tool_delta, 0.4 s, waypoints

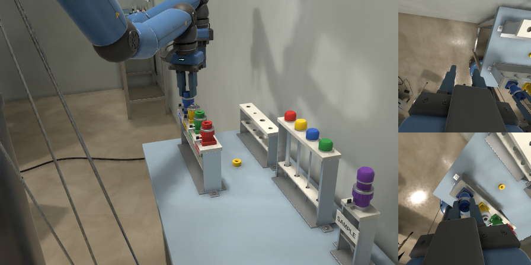R -51 387 1112, 0 100 1, 91 0 -41, 25. L -11 358 1336, -1 100 0, 17 0 -98, 40. Base. Camera 584, -2 43 90, 100 4 0

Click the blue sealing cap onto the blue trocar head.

R499500506499500500475 L500501500
